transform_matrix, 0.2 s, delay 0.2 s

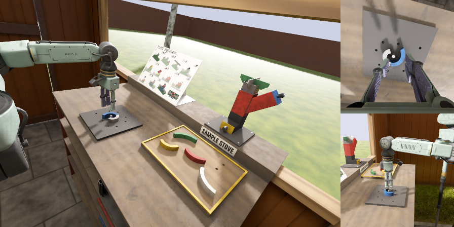R 676 172 94, 0 0 -100, 12 99 0, 40. Base. Camera 191 -364 494, 79 34 -50, 48 -86 17
matrix: -0.992 0.124 0.001 0.676 0.124 0.992 0.005 0.172 0.000 0.005 -1.000 0.094; gripper: 0.040
base: 0.000 0.000 0.000

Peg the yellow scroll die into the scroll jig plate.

matrix: -0.963 -0.269 -0.002 0.676 -0.269 0.963 0.007 0.076 0.000 0.008 -1.000 0.120
